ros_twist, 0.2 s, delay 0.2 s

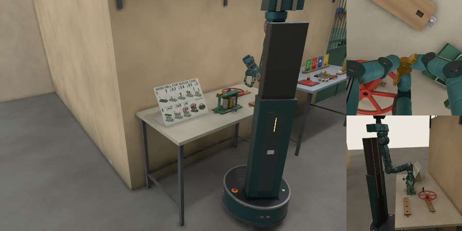R 415 13 165, 0 0 -100, -61 79 0, 14, tips 0 -15 152, 14 8 151, -12 7 151. Base. Camera -1578 611 797, 91 3 -41, 2 -100 -3

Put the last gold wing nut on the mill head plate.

twist: {linear: {x: 0.000, y: 0.000, z: 0.000}, angular: {x: 0.00, y: 0.00, z: 0.00}}
gripper: {position: 0.000}
thumb: {thumb_x: 0.000, thumb_y: 0.000, thumb_z: 0.000}
index: {index_x: 0.000, index_y: 0.000, index_z: 0.000}
middle: {middle_x: 0.000, middle_y: 0.000, middle_z: 0.000}
cmd_vel: {linear: {x: 0.034, y: 0.000}, angular: {z: 0.04}}
